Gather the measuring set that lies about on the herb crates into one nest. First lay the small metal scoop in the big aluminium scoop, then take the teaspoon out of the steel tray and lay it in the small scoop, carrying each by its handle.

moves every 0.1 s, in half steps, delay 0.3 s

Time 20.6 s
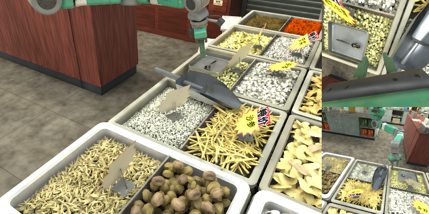C534 R543622535519597512498513401041e463570580

R520508551494460494500e499500506
R521510548495460496500
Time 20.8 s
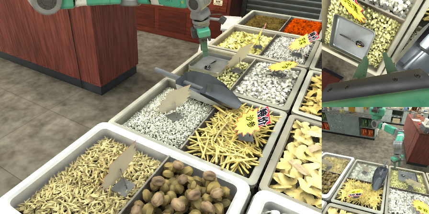C534 R545623540519597514513512402041e463571580

R521512548497460495500
R520516547497460495500
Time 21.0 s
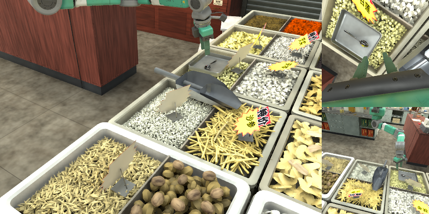C534 R547623545519597515527509404041e463572581

R520520547496460493500
R520524544496460493500
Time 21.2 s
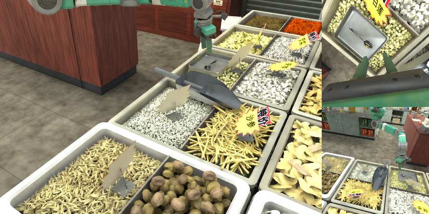C534 R549624550518597515540507409041e462572581

R520526544494460494500
R519532542495460496500
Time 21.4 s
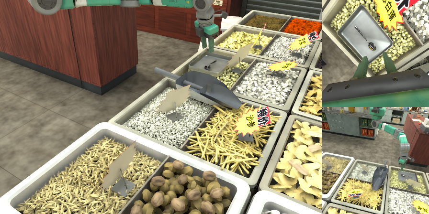C534 R551626555517597517553505415041e463573581

R521540546497460495500
R522550543497468495500
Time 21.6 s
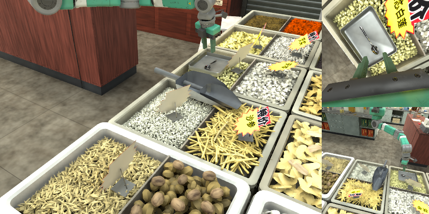C534 R553628559517597517565502424041e463574580

R520554537498480497500
R515550528499490498500
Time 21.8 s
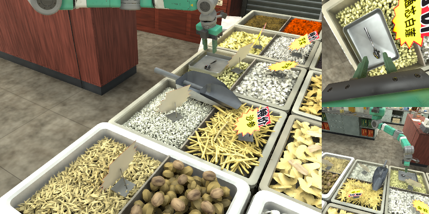C534 R555631564516597518575500433041e463576579

R510538515
R506522506
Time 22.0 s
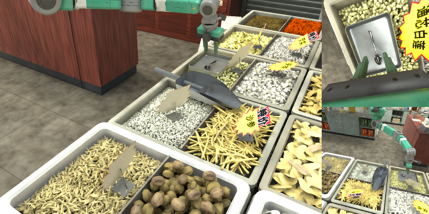C534 R558636568515597518582498443041e464578576

R503510501
hold
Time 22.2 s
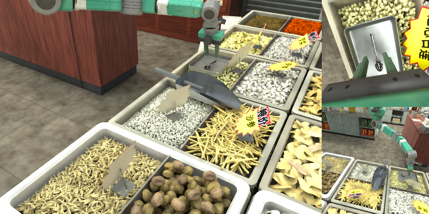C534 R559642571514597518585498447041e465580573

hold
hold
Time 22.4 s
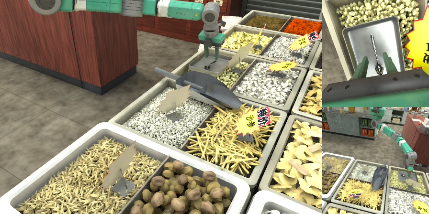C534 R560644572515597518585497447041e465581572

R501512506502500499484
R505524511501500497500
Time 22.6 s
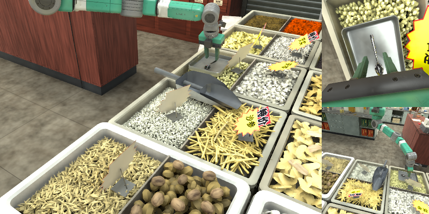C534 R560644572515597518585497447041e465581571

R505530511
R505524508
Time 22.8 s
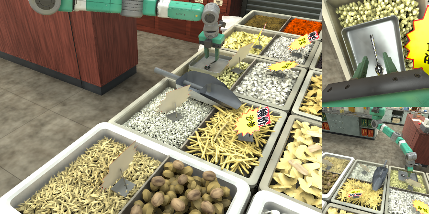C534 R560645572515597519585497447041e465581571

R506520506
R502516503
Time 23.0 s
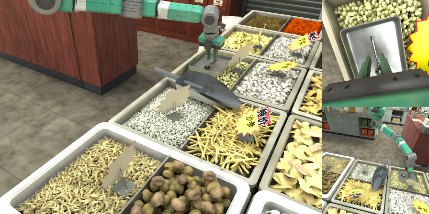C534 R560648573516597519585497447025e465582571

R501510502
hold
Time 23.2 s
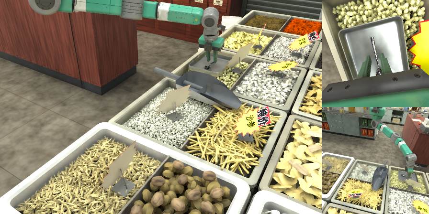C534 R561650574516597519585496447025e466583570

hold
R500498500500500500476
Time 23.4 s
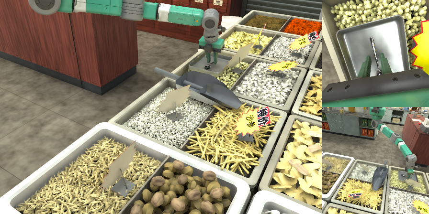C534 R561651574516597519585496447025e466584568

hold
R500500500
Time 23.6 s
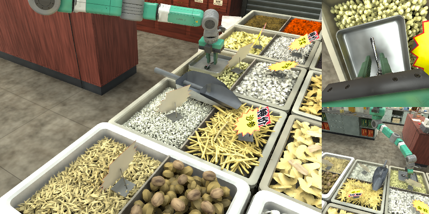C534 R561652574516597519585496447025e466584568

hold
R500498500
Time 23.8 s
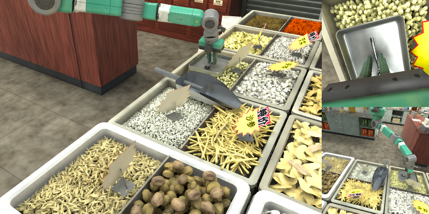C534 R561651574516597519585496447008e466584568

R500482500e497486511
R500462500
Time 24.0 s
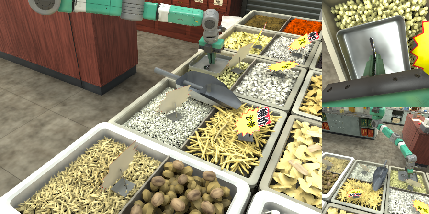C534 R561651574516597519585496447006e466584568

R501442502
R500436500
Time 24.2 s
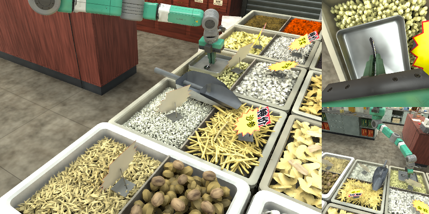C534 R561651574516597519585496447006e466584568

R500444500
R500462500
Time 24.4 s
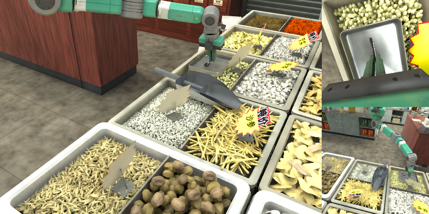C534 R561647574516597519585496447006e466582570

R500482500
hold
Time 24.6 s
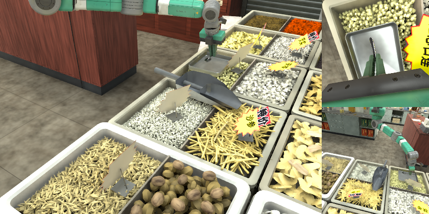C534 R561640574516597519585496447006e466579572

hold
hold
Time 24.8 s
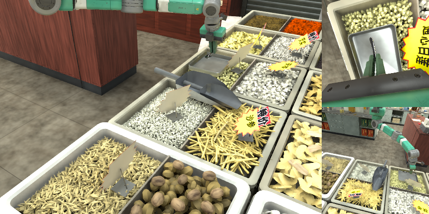C534 R561637574516597519585496447006e466577572

R500482488500504500500
R499464475502508499500
R499448456502518499500
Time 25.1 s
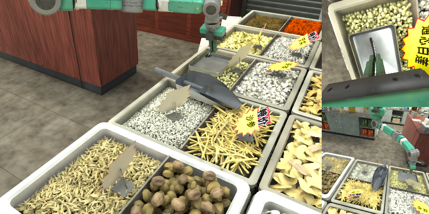C534 R561636574516597519585496447006e466577572

R497444443503528498500e500472514
R499450437503536498500
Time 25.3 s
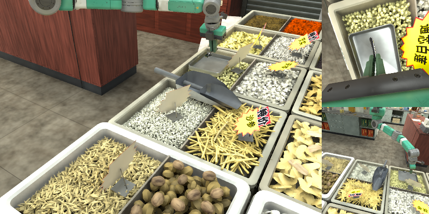C534 R561634573516597519584496446006e466576573

R499462437504540500500
R498474436504540500500
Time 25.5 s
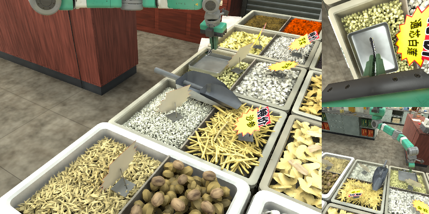C534 R561629568518597518580496440006e465575574

R498480433503540498500
R498488433503542498500
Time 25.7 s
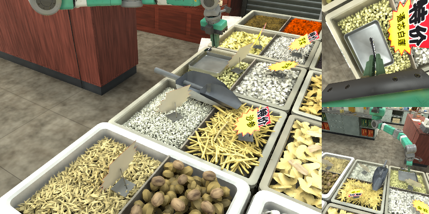C534 R561624562521596518571497430006e465572576

R497494431503542498500
R498498428503540498500
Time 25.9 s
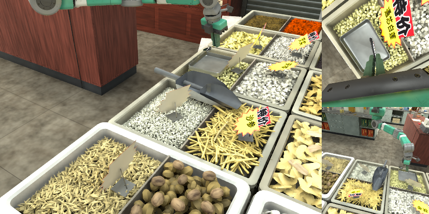C534 R561622555524596516561498421006e465571576

R498500428503540498500e506498487
R497500431503540498500e506496487
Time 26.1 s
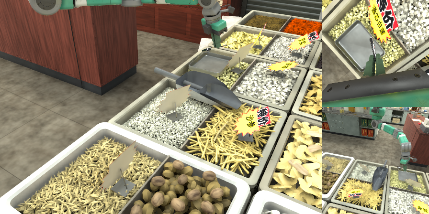C534 R560620549527595514548499412006e465571575

R497500431504542500500e506498482
R498500428503542498500e506500482
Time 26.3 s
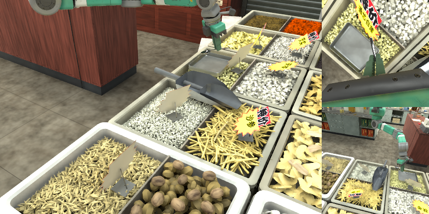C534 R560620541530595511536499407006e466571574

R496500429503540498500
R496498429503540498500
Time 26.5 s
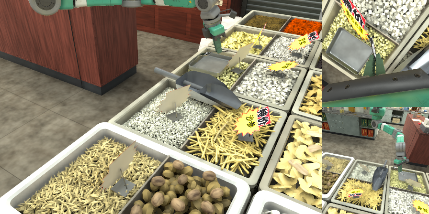C534 R560620534532595508522501402006e466571573

R496498429503540498500
R496500429505540497500
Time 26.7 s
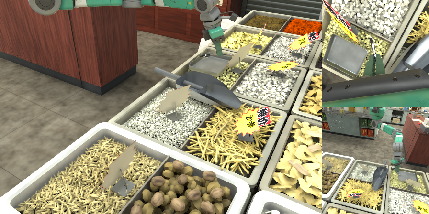C534 R560620527533594505508502400006e467571571

R496500429505540497500
R496502429503540498500
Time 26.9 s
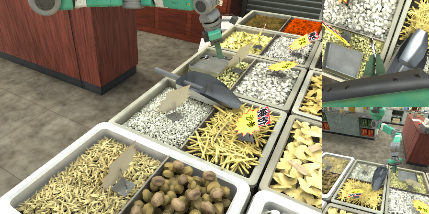C534 R559620520534594501494504400006e468571569

R496504429503540498500e509496466
R496508429503542498500
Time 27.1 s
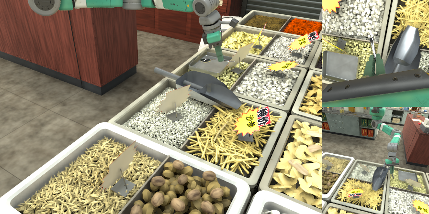C534 R559620513535594498480506402006e468571566

R496512429505542497500
R497524424503540498500
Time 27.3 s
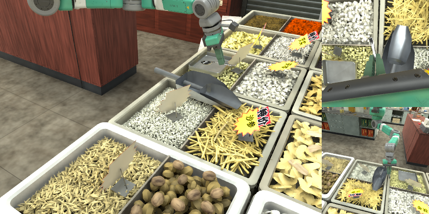C534 R558621506535594494467507406006e469572563

R498534421503536498500
R502550431503526498500
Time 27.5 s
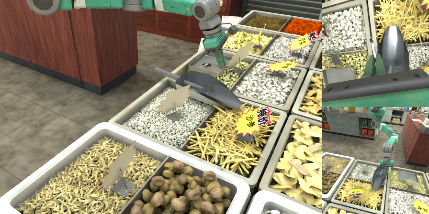C534 R558621499534593491453509412006e470571559

R502558447502514499500
R503548467
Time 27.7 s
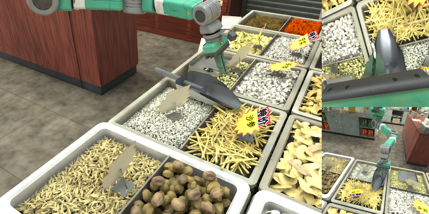C534 R558624491534593487441510420006e471572555

R502532485
R501514494
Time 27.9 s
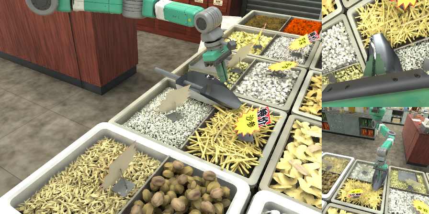C534 R558630484533593486435511425006e471575549

hold
hold
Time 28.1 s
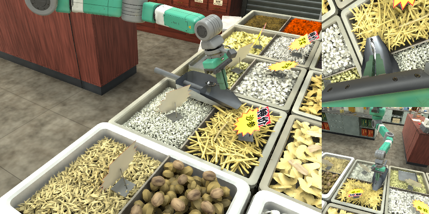C534 R558634481533593485434511425006e471577544

hold
hold
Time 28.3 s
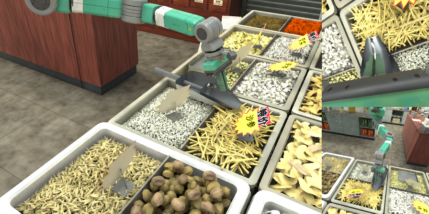C534 R558635481533593485434511425006e471578543

R504516502502500499500
R505532504e500508493
R503544505
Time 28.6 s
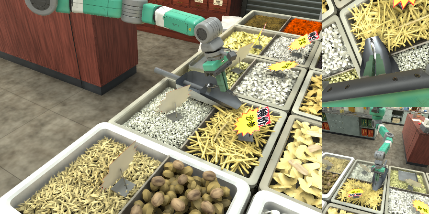C534 R558635481533593485434511425006e471578543

R503540505
R503534505502500499500
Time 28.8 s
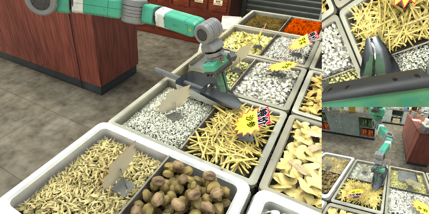C534 R559637481533593486434512425006e471579543

R504524502
R504520502
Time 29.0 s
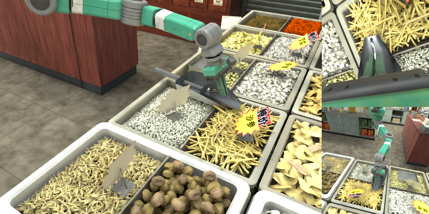C534 R559642482533593486434512425006e471580542

R504518502
R503510501
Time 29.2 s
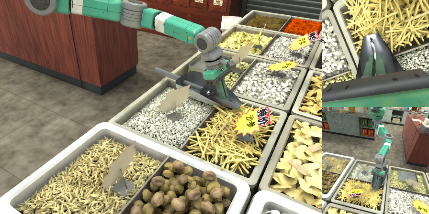C534 R559645482534593486434513426006e470582542

hold
hold
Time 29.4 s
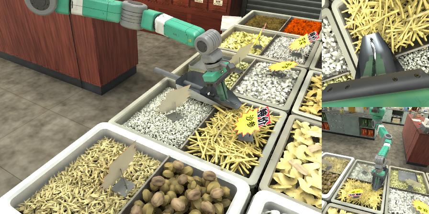C534 R560647483534593487434513426006e470583541

hold
R500500500500500500510
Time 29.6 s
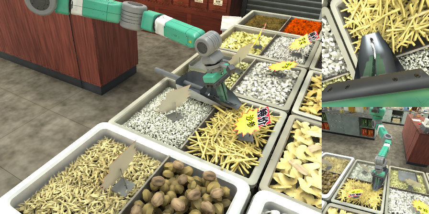C534 R560648482534593486435513426006e470584541

R500500500500500500507
hold
hold
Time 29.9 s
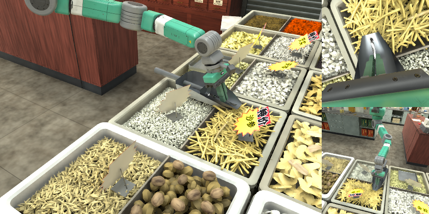C534 R560648482534593487435513426006e470584540

R497488499
R494468499
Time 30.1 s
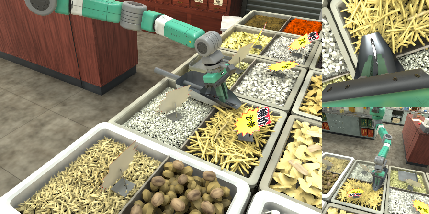C534 R560648482534593487435513426013e470584540

R488438500
R482410502e506454536
R471396506e505444549
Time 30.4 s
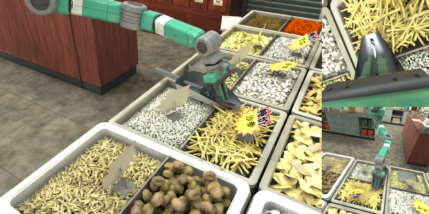C534 R560647482534593487434513426013e470583541

R459392514
R449400520498502501540
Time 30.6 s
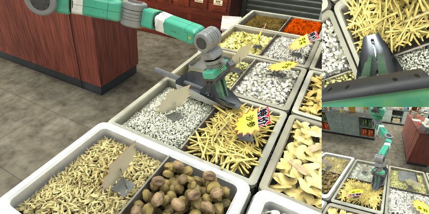C534 R559641482534593487435513426013e470581543

R447414524498500501540
R453434522501500502540
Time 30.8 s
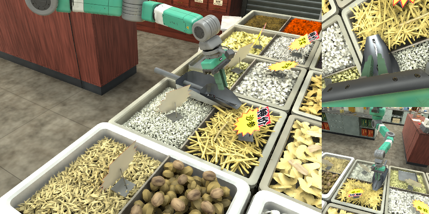C534 R556631483534593487435513425013e471575548

R466458517501500502520
R480476510
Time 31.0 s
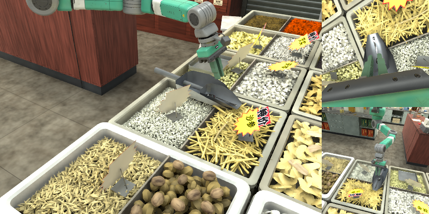C534 R551621484534593486434513426019e471571555

hold
hold
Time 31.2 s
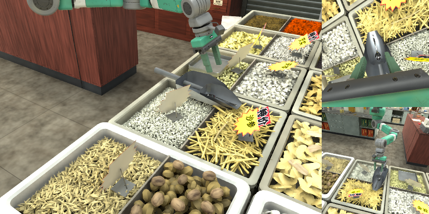C534 R546614487535593486435513426059e470568560

hold
hold
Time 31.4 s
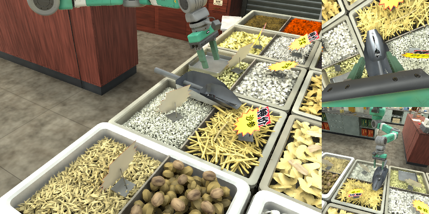C534 R544611488534593486434513426060e469567562

hold
hold
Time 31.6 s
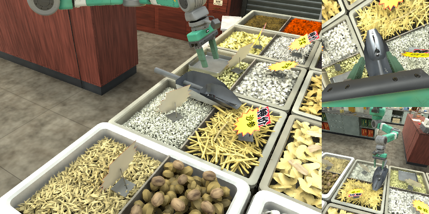C534 R544610488534593486434513426060e469567563

hold
hold
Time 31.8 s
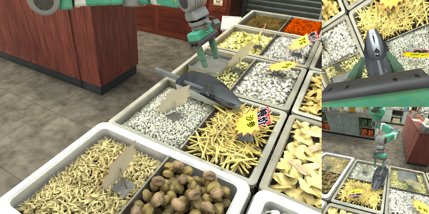C534 R544610488534593486434513426060e469567563

hold
hold
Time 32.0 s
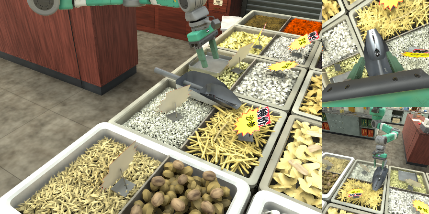C534 R544611488534593486434513426060e469567563

hold
hold
